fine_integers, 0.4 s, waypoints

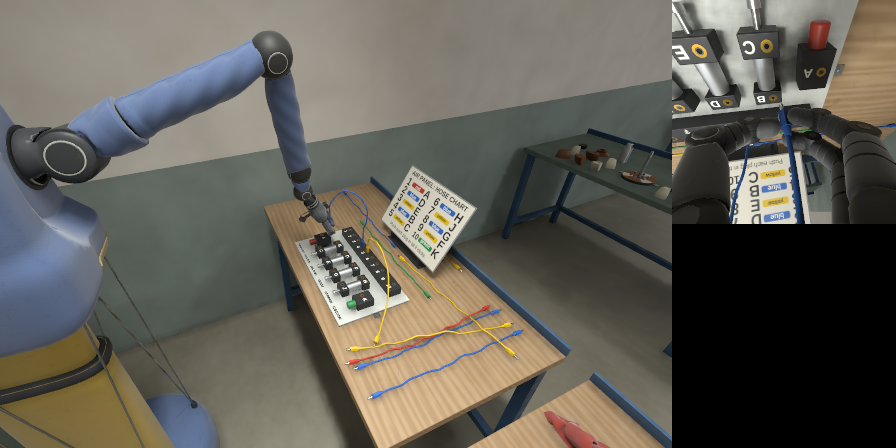R 276 -970 979, 15 -45 -88, 99 1 16, 3, tips 0 -15 159, 15 14 162, -15 8 160. Base. Camera -902 -632 1847, 79 -24 -57, -31 -95 -2
27603,-97027,97897,19246,18668,-2955,338,0,-1490,15910,1517,1363,16199,-1517,833,15968,0,0,0

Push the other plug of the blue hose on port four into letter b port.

26662,-100353,94507,19027,18666,-3169,0,0,-1298,15802,1517,1021,16029,-1517,803,15934,-6,-3,1
